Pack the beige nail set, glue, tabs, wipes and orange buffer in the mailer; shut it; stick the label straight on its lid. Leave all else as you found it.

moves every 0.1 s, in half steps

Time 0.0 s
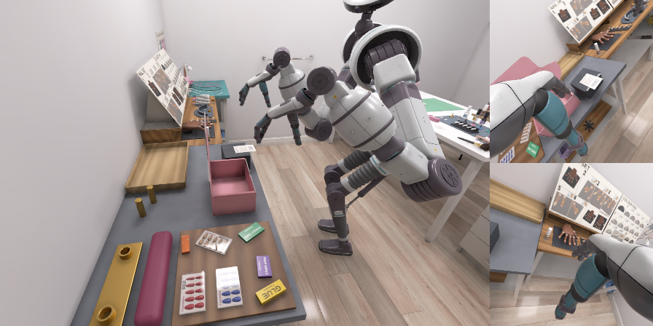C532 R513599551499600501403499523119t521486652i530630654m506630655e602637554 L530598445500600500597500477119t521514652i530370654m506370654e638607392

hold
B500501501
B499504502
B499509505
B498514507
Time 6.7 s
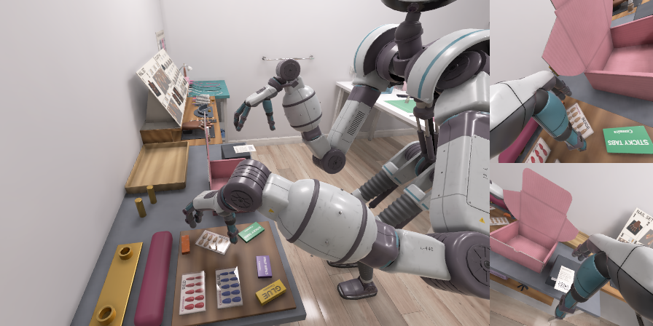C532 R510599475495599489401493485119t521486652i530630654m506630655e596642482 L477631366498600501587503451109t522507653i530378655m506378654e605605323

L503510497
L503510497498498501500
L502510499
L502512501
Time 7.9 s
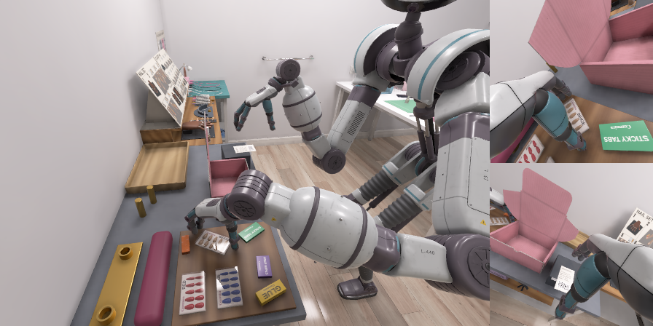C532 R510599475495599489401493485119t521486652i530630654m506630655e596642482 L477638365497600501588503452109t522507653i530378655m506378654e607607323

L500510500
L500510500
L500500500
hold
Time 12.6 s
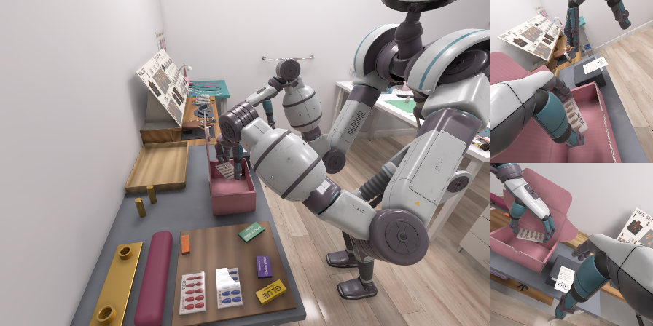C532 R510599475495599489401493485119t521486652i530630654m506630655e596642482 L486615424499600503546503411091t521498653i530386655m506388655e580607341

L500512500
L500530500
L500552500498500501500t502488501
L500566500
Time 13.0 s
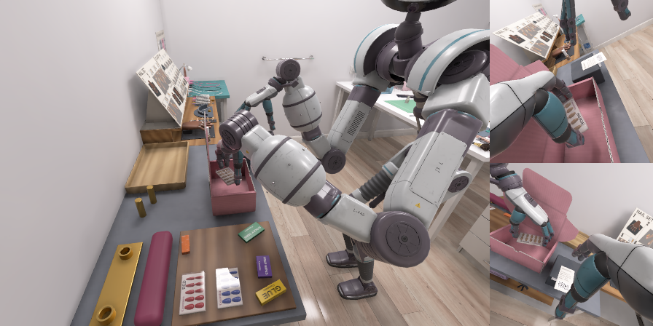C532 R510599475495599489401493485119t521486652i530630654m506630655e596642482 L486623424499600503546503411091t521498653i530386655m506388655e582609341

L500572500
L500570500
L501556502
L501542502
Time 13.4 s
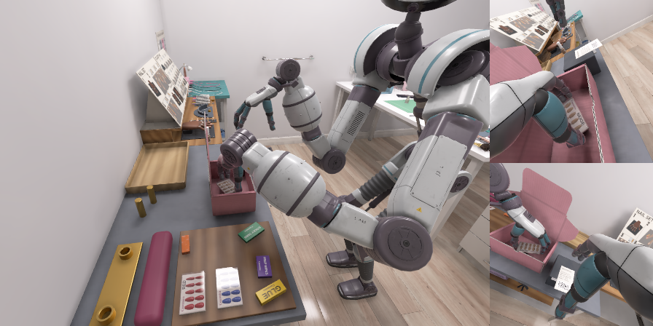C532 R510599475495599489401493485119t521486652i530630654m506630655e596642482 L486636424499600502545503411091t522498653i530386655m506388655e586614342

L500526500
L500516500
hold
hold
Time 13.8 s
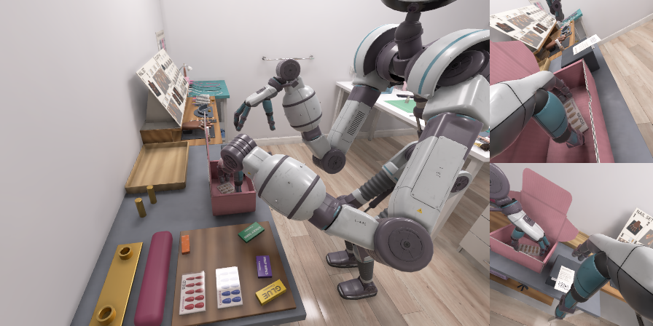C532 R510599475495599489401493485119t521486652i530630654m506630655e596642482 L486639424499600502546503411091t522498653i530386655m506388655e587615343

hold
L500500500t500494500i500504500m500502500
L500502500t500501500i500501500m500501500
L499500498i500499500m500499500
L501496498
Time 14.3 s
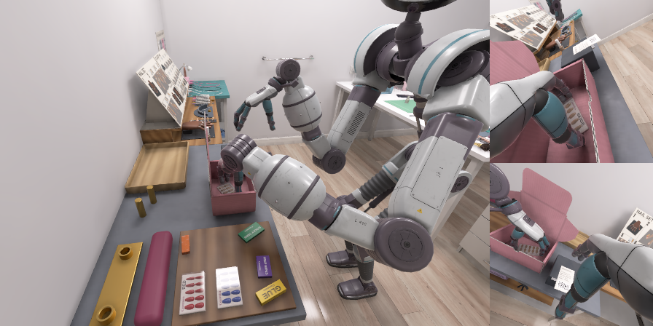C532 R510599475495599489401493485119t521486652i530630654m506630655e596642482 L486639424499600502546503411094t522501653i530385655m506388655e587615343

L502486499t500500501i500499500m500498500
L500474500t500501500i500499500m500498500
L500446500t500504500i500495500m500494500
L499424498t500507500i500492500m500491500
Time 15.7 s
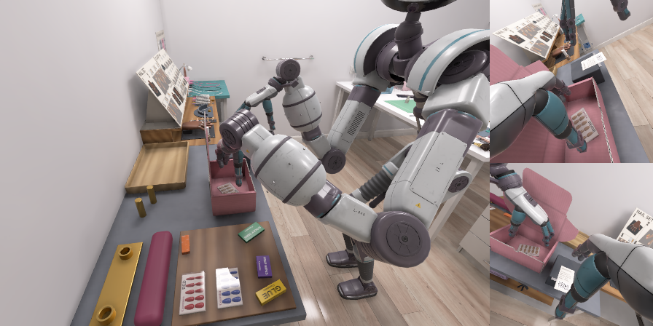C532 R510599475495599489401493485119t521486652i530630654m506630655e596642482 L486621424499600502546503411101t522509653i527374654m506400649e582609341

Lt500505499i493495499m502556449
Li497497499m500531455
Li497499499m501510473
Lm501503491
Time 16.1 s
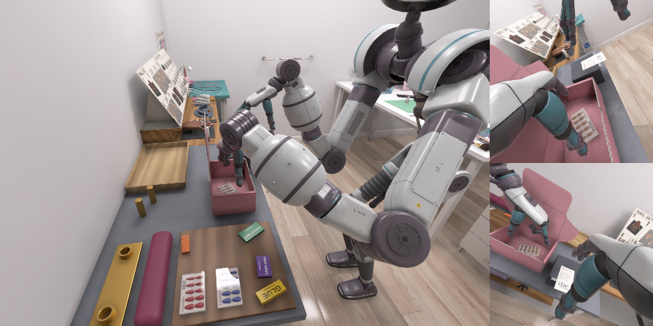C532 R510599475495599489401493485119t521486652i530630654m506630655e596642482 L486621424499600502546503411084t522513652i523373654m508445599e582609341

Li499498499m501501494
hold
hold
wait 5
L502494491t500495501i499501500
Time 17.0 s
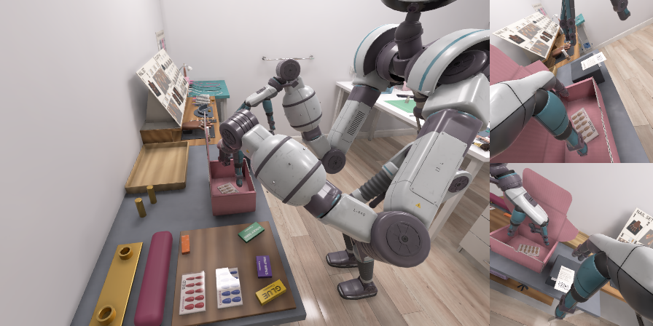C532 R510599475495599489401493485119t521486652i530630654m506630655e596642482 L486621424499600502546503411083t522513652i522375654m509446593e582609341

L505486480t500492501i499505500
L511476462t500490501i500507500
L516472450t500490500i500507499
L520474435500498500500t500489500i500506498
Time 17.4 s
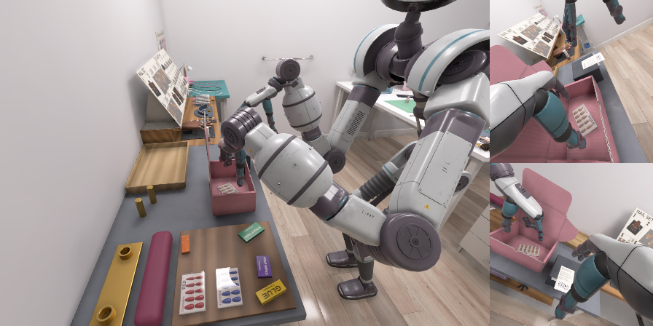C532 R510599475495599489401493485119t521486652i530630654m506630655e596642482 L488617417498600502546503411067t522502653i522385655m509446593e584606336

L526484425500496500500t500489500i500507499
L530496418500494500500t500490500i500508500
L534504417499494498500t500490496i500510496
L534510417499494498500t501489489i501510490
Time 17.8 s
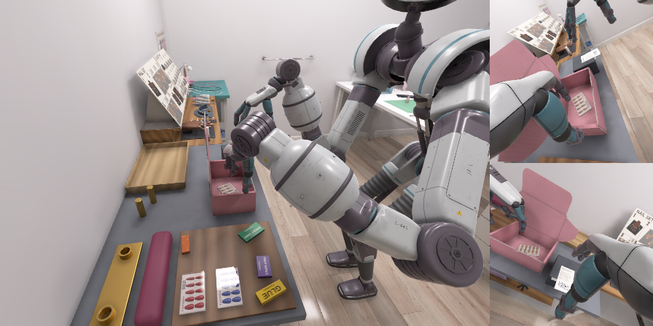C532 R510599475495599489401493485119t521486652i530630654m506630655e596642482 L494615401498600502549503413048t522489653i522396654m509446593e596603326

L534512417499492498500t502490484i502510485
L531520420499490498500t502493486i501504492
L523530424500488500500i501503492
L517546431500486500500t499499497
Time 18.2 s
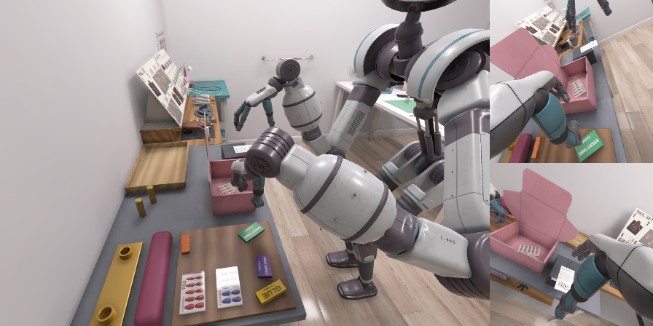C532 R510599475495599489401493485119t521486652i530630654m506630655e596642482 L501619384498600502555503416032t524478636i523405640m509446593e610600316

L513556441499484498500t500500499
L508564452499484498500
L505564464500486500500
L503558479498490501500
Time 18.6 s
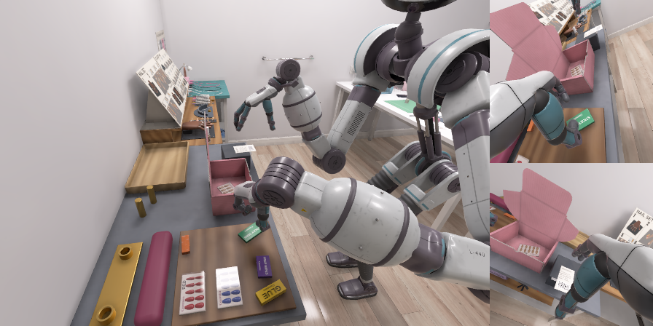C532 R510599475495599489401493485119t521486652i530630654m506630655e596642482 L503631373499600502563503423031t524477635i524406636m509446593e621600313

L503548489498494501500
L501534496
L499520498
L500508500
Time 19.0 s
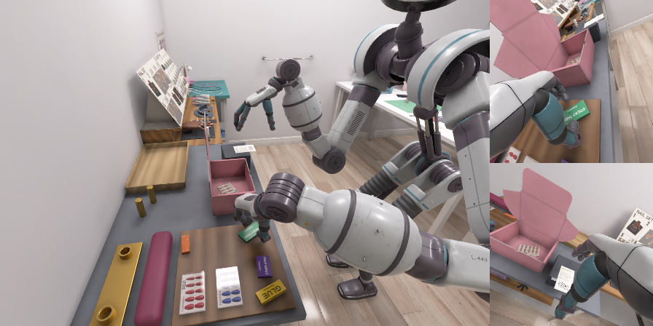C532 R510599475495599489401493485119t521486652i530630654m506630655e596642482 L503639372498600502565502424031t524477635i524406636m509446593e623602314

hold
hold
hold
L501502502500498500500
L499506502502496499500
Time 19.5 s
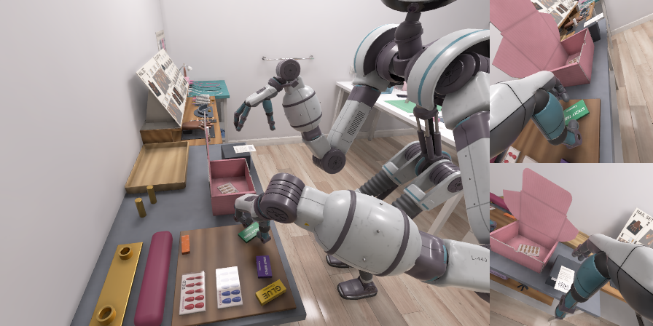C532 R510599475495599489401493485119t521486652i530630654m506630655e596642482 L503639372498600501566502425031t524477635i524406636m509446593e623602314

L499510502502496499500
L498510501
L500510500
L500510500
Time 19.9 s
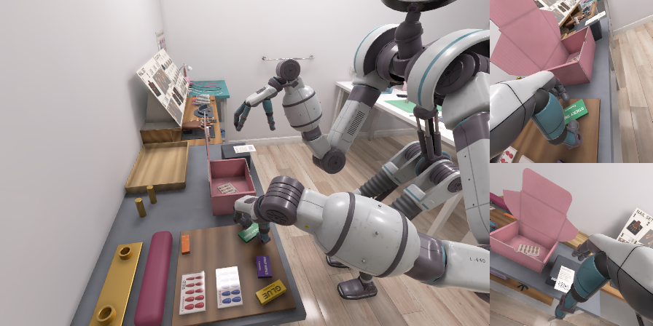C532 R510599475495599489401493485119t521486652i530630654m506630655e596642482 L503641372499600502567503426031t524477635i524406636m509446593e624603314

L500510500
L500510500
L500510500
L500510500
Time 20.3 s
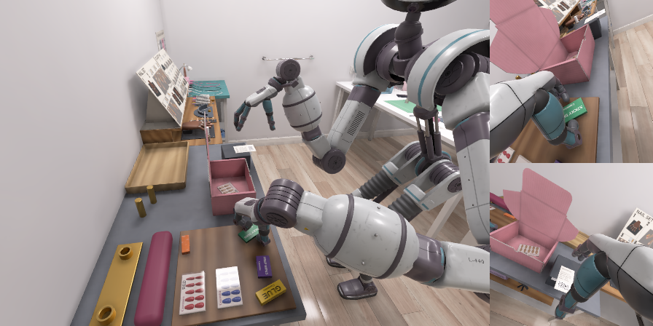C532 R510599475495599489401493485119t521486652i530630654m506630655e596642482 L503643372498600502567503426031t524477635i524406636m509446593e624604315

L500500500
hold
Lt500500501
hold
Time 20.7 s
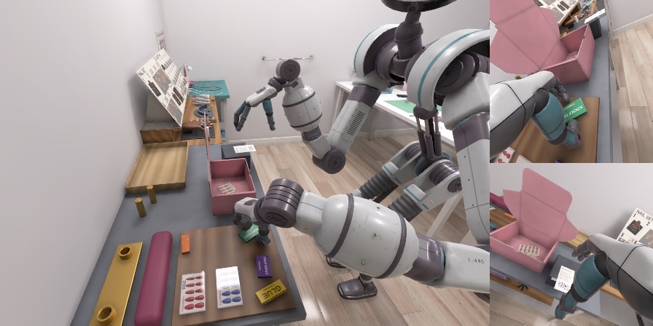C532 R510599475495599489401493485119t521486652i530630654m506630655e596642482 L503643372499600502567502426031t524477635i524406636m509446593e624604314

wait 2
Lt500497498i501503499
Lt500495498i501505499
hold
Li500504500
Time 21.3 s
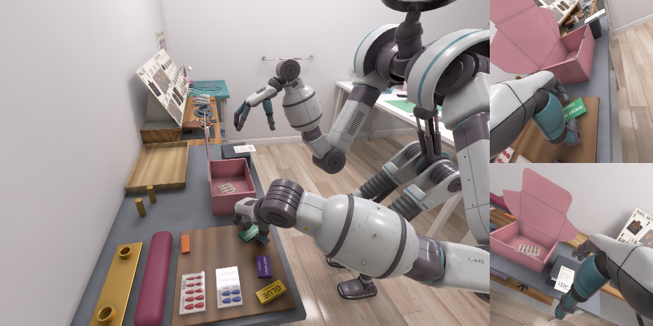C532 R510599475495599489401493485119t521486652i530630654m506630655e596642482 L503643372499600502567503426026t524474633i525410636m509446593e624604314

Lt500496500i500505500
Li500505500
Lt500497500i501505500
Lt500501499i500501499
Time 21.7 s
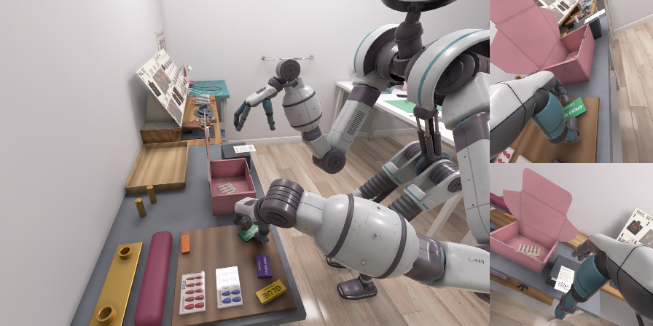C532 R510599475495599489401493485119t521486652i530630654m506630655e596642482 L503643372498600502567503426020t524470634i525415636m509446593e624604315

Lt500499499i500503498m500500498
Lm500500496
L500496500t501497499i501503499
L500488500t501497499i501504499m500500496
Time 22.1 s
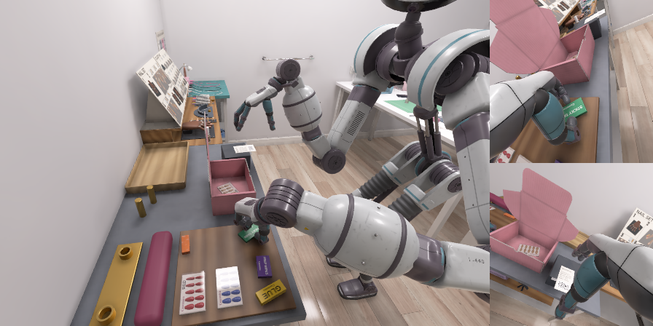C532 R510599475495599489401493485119t521486652i530630654m506630655e596642482 L503643372499600502567503426020t524470633i525416635m509446590e624604314

L497474505t501496499i501505499m500500496
L493456512t500496499m500500496
L491438527500502500500t500495498i501507498m500500496
L487426545500504500500
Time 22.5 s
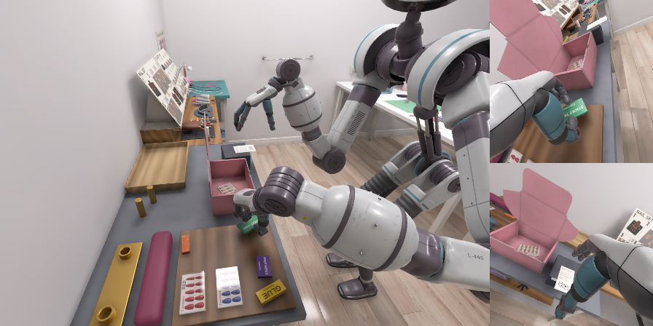C532 R510599475495599489401493485119t521486652i530630654m506630655e596642482 L502634375498600502567503426019t525470633i526416635m509446584e621602314

L484426564500508500500m500500496
L479436578500510500500
L476452589500512500500
L469470595500512500500m500499498
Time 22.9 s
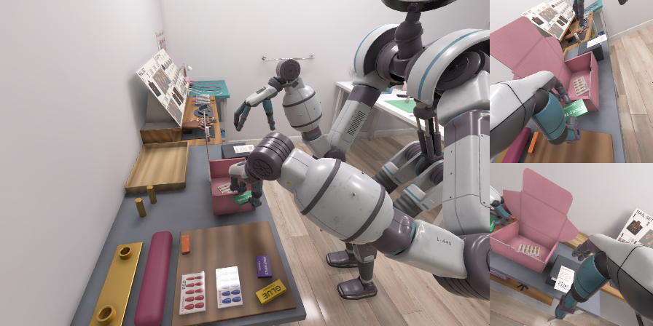C532 R510599475495599489401493485119t521486652i530630654m506630655e596642482 L498621390498600502562503421019t525469633i526416636m509446581e607603320

L466486598500510500500
L461496597501506502500
L463500595
L463504588
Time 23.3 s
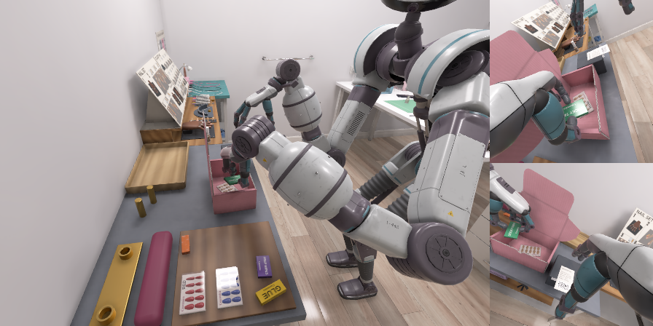C532 R510599475495599489401493485119t521486652i530630654m506630655e596642482 L490619410498600502558503419019t525469633i526416636m509445579e591607332

L470504574
L477502554
L488502532
L495500514
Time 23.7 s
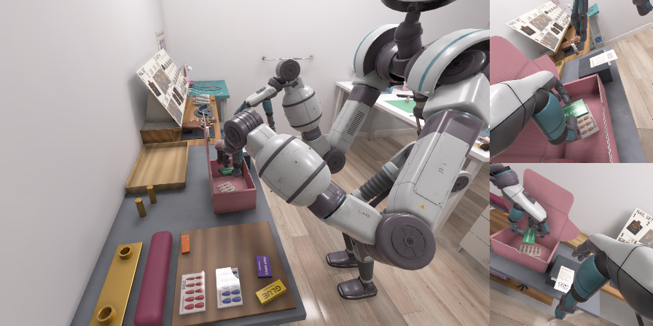C532 R510599475495599489401493485119t521486652i530630654m506630655e596642482 L484620422498600502558503419019t525469633i526416636m509445579e583609340

hold
hold
hold
L497518505500496500500
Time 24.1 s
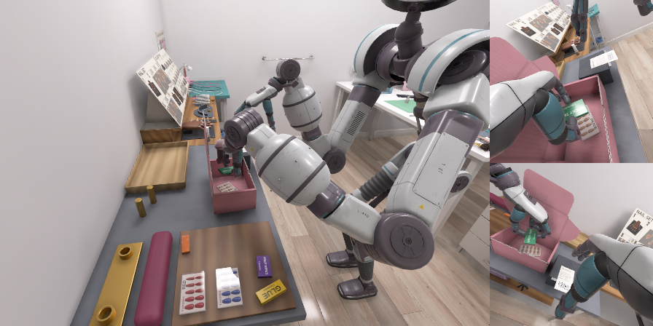C532 R510599475495599489401493485119t521486652i530630654m506630655e596642482 L484620423498600502558503419019t525469633i526416636m509445579e583609340

L492538510499494498500
L495564512499494498500
L496576507500496500500
L499574502
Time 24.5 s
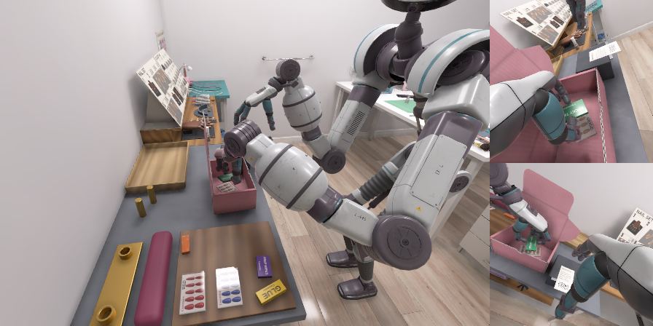C532 R510599475495599489401493485119t521486652i530630654m506630655e596642482 L483629424499600502561502421019t525469633i526416636m509445579e586614342

L498558501
L500538500
L501522502
hold
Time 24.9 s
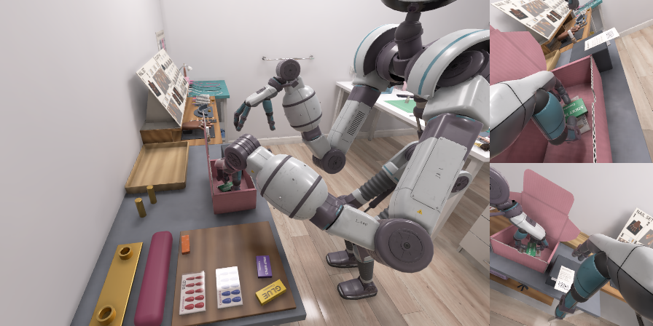C532 R510599475495599489401493485119t521486652i530630654m506630655e596642482 L483641424499600502561503421019t525469633i526416636m509445579e588617343

hold
hold
L500502500t499497499i500504499
L500504500t499500500i500501500
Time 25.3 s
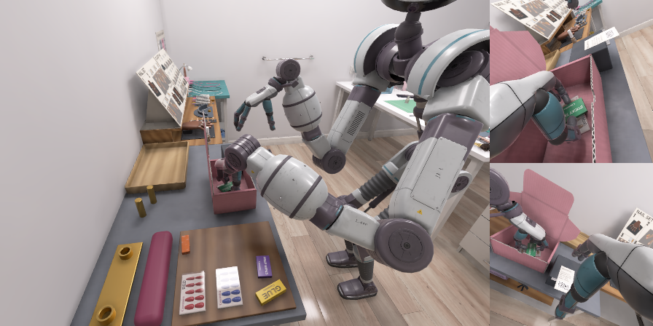C532 R510599475495599489401493485119t521486652i530630654m506630655e596642482 L483641424498600502561503421019t525469633i526416636m509445579e589617343

L500502500t500501500i500499500
L500500500
L499498498t500502500i500498500
L499494498i500498500
L500484500t500505500i499494500m500501503
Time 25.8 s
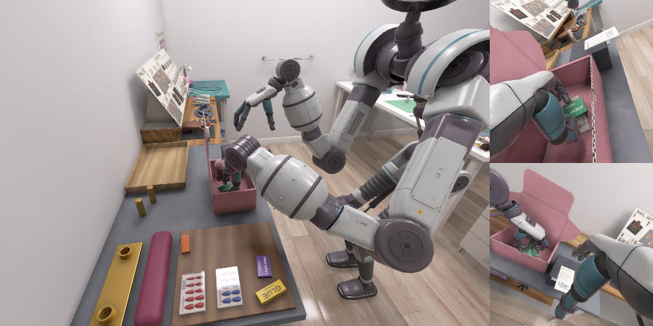C532 R510599475495599489401493485119t521486652i530630654m506630655e596642482 L483641424498600502561503421022t525471633i526414636m509445579e589617343

L502474501t500505500i499494499m500500507
L502452499m500500507
L499432498m500500508
L498430499m500500506
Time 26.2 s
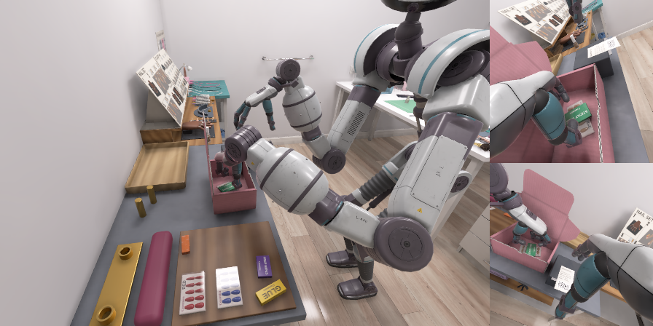C532 R510599475495599489401493485119t521486652i530630654m506630655e596642482 L483633424498600502561503421029t524476633i525408635m509445586e586614342

L500448500m500500505
L500472500
hold
Lm500500501
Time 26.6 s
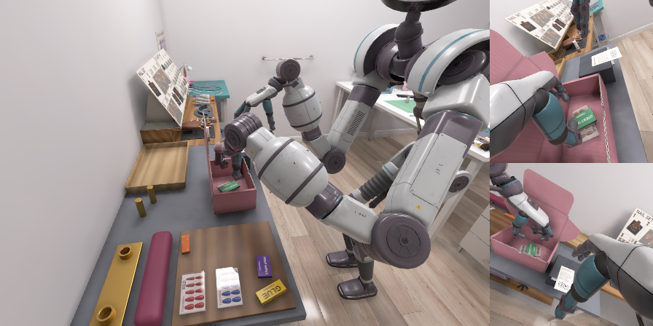C532 R510599475495599489401493485119t521486652i530630654m506630655e596642482 L483624424498600502561503421030t524476633i525408635m509445592e583611342

hold
L500498500
L502492499
L503486495500498500500
L507480480500496500500
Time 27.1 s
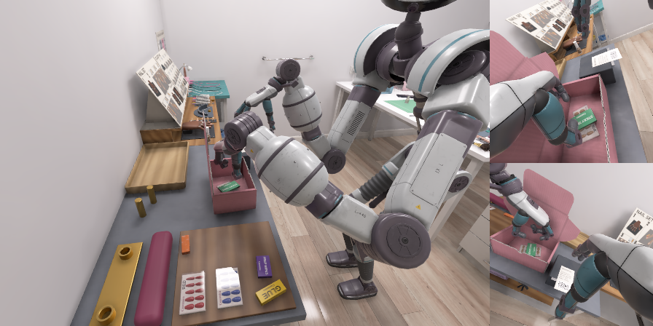C532 R510599475495599489401493485119t521486652i530630654m506630655e596642482 L483623424498600502561503421030t524476633i525408635m509445593e583611342

L515476461500494500500
L525482436500490500500
L532492415499486498500
L536502402499480498500
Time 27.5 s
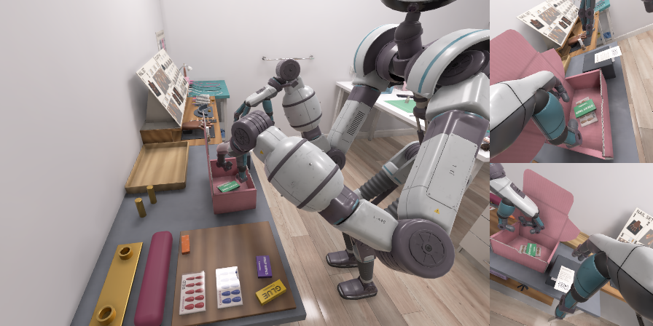C532 R510599475495599489401493485119t521486652i530630654m506630655e596642482 L488619412498600502567502426030t524476633i525408635m509445593e591608333

L537508397500474500500
L537514397500468500500
L537516397499466498500
L535516396499466498500
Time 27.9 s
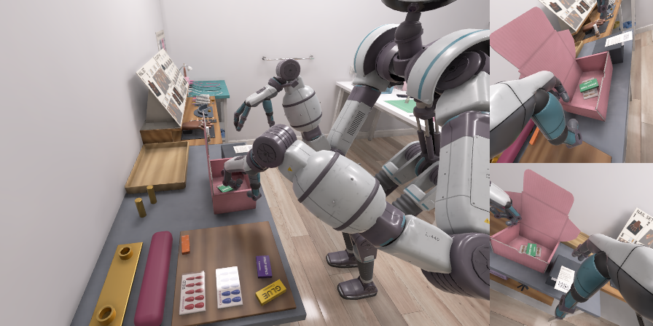C532 R510599475495599489401493485119t521486652i530630654m506630655e596642482 L495621393498600502580503439030t524476633i525408635m509445593e609604320

L535518396500466500500e591478453
L535522398500466500500e590476458
L533528398499464498500
L529532399499464498500
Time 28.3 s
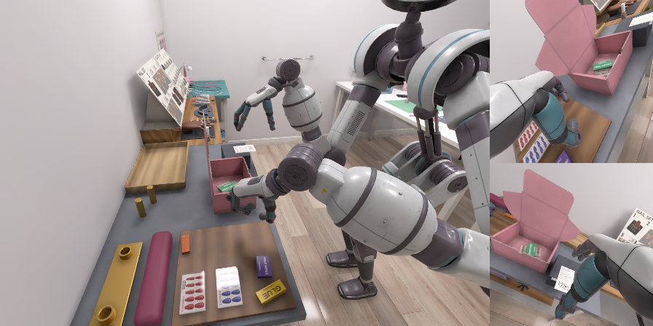C532 R510599475495599489401493485119t521486652i530630654m506630655e596642482 L504625369498600502593503464030t524476633i525408635m509445593e628599311

L528536400498466501500
L527536404498468501500
L526534410498470499500
L519534431499478498500
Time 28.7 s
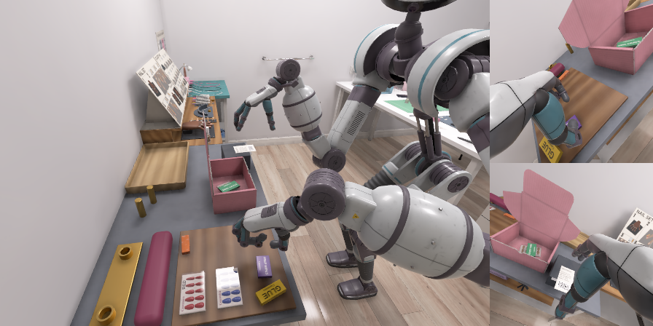C532 R510599475495599489401493485119t521486652i530630654m506630655e596642482 L510632349498600501599502487030t524476633i525408635m509445593e643594306

L510534452498486501500
L504532476498492501500
L500524494
L500514500
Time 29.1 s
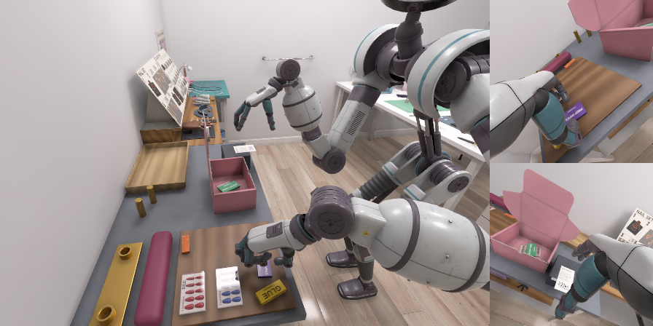C532 R510599475495599489401493485119t521486652i530630654m506630655e596642482 L511638343497600501600503494030t524476633i525408635m509445593e647595306

hold
hold
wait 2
L499504502500498500500
L497506503
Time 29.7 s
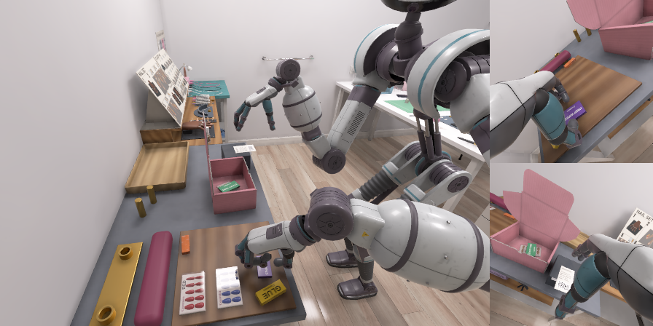C532 R510599475495599489401493485119t521486652i530630654m506630655e596642482 L511639343497600500600503494030t524476633i525408635m509445593e647595307

L497510503
L498510501
L500512500
L502510499
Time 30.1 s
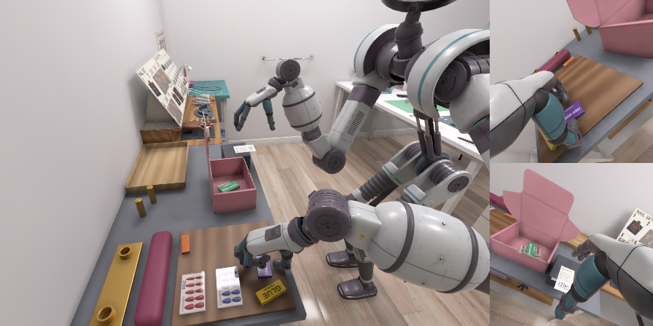C532 R510599475495599489401493485119t521486652i530630654m506630655e596642482 L510641343497600500600503494030t524476633i525408635m509445593e647597307

L502510501
L500510500
L500510500
L500506500
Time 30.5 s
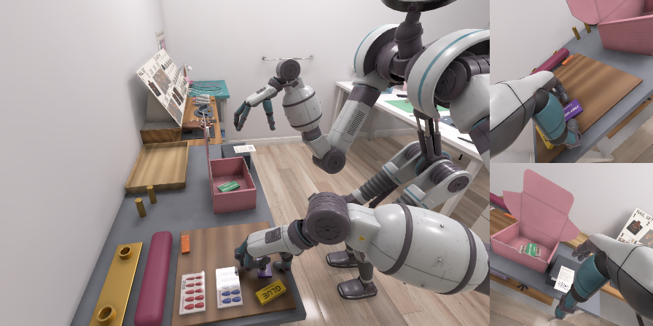C532 R510599475495599489401493485119t521486652i530630654m506630655e596642482 L511643343498600500600502494030t525476633i525408635m509445593e647597308

L500500500t500499500
hold
hold
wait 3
Lt500497500i500503500
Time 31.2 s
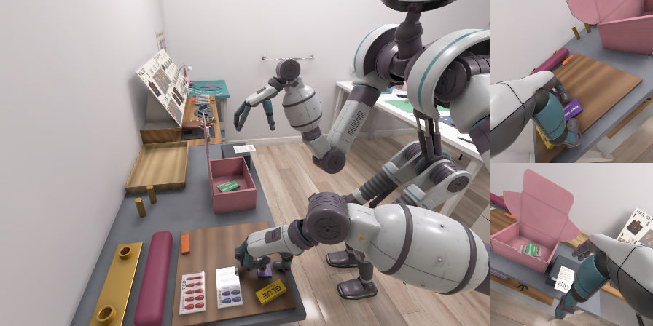C532 R510599475495599489401493485119t521486652i530630654m506630655e596642482 L511643343498600500600502494029t524475633i525408635m509445593e647597308

Lt499495500i500505500
Lt500495500
Lt500496500i501504500
Li500504500
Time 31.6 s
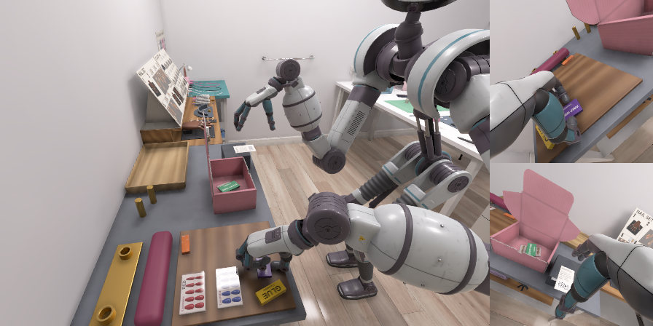C532 R510599475495599489401493485119t521486652i530630654m506630655e596642482 L511643343498600500600502494021t524470633i525413635m509445593e647597308

Lt500498500i500504501
Lt500498500i500504501
Lt500501500i500501500
Lt500499499i500502498m500500497
Lt501496498i501504497m500501496
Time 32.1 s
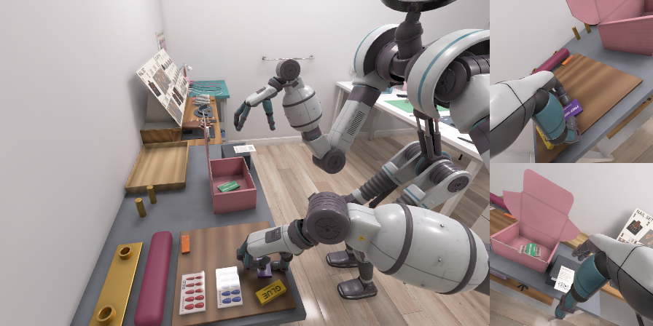C532 R510599475495599489401493485119t521486652i530630654m506630655e596642482 L511643343497600500600503494019t524470633i525416635m509445592e647597308

L500498500i501503498
L498490501t501495499i501505499m500500496
L498480507t500495499m500500496
L495470520500504500500m500500496
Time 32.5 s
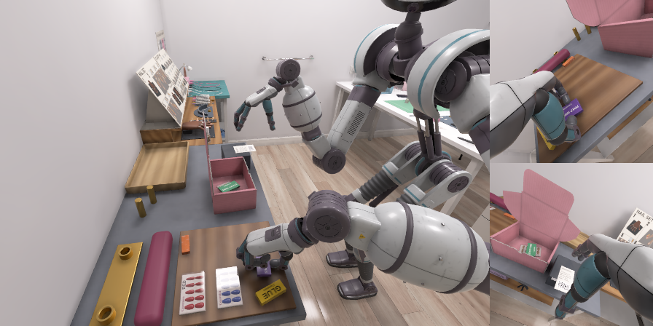C532 R510599475495599489401493485119t521486652i530630654m506630655e596642482 L510641343497600500600503494017t525468633i526417634m509446587e647597308

L490462542500510500500i500505499m500500496
L484458564500516500500
L478460580500524500500m500500496
L474460590500530500500
